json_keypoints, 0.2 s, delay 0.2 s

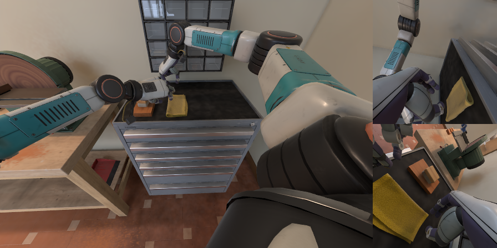R 578 -469 102, 2 -40 -92, 72 64 -26, 29, tips 15 26 122, 24 69 123, 7 70 123, -9 32 78, -18 32 71. L 477 -335 103, 41 -59 -70, 53 77 -34, 28, tips 15 -26 122, 24 -69 123, 6 -70 122, -8 -32 78, -18 -32 70. Camera 105 -62 362, 51 -55 -66, -73 -68 0
{"right": {"points": [575.2, -420.7, 212.2, 560.4, -484.3, 108.7, 595.6, -453.2, 96.0], "thumb": [14.6, 25.8, 122.0], "index": [23.8, 69.4, 123.1], "middle": [6.5, 69.5, 122.6], "ring": [-8.6, 31.7, 78.2], "little": [-18.4, 32.0, 70.5]}, "left": {"points": [428.6, -264.8, 186.8, 490.4, -316.7, 94.8, 464.5, -354.2, 111.3], "thumb": [15.3, -26.0, 121.8], "index": [23.7, -69.3, 123.0], "middle": [5.8, -69.6, 122.5], "ring": [-8.4, -31.5, 78.0], "little": [-18.0, -32.3, 70.0]}}

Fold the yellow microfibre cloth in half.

{"right": {"points": [534.8, -420.2, 267.5, 518.7, -483.8, 164.1, 554.0, -452.5, 151.0], "thumb": [14.4, 25.9, 122.3], "index": [23.9, 69.5, 122.7], "middle": [6.6, 69.2, 122.4], "ring": [-8.6, 30.9, 77.4], "little": [-18.0, 32.2, 71.0]}, "left": {"points": [401.5, -229.4, 242.7, 462.9, -281.3, 150.4, 436.9, -318.9, 167.1], "thumb": [15.2, -26.5, 121.9], "index": [23.8, -69.2, 123.0], "middle": [5.8, -69.5, 122.5], "ring": [-8.3, -30.9, 76.9], "little": [-17.7, -32.9, 71.0]}}
